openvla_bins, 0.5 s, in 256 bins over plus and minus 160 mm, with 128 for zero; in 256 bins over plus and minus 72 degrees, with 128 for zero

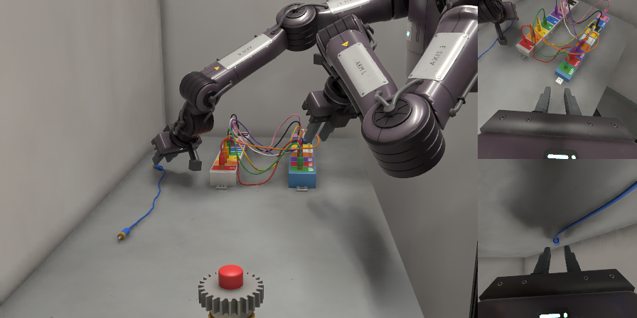R -198 -2 1441, -48 42 77, -79 18 -59, 27. L 167 -51 1191, -24 60 76, 91 -13 39, 26. Base. Camera 437, -1 -96 -28

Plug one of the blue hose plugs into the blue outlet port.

118 140 146 128 127 127 62 128 128 128 128 128 128 61 128 128 128
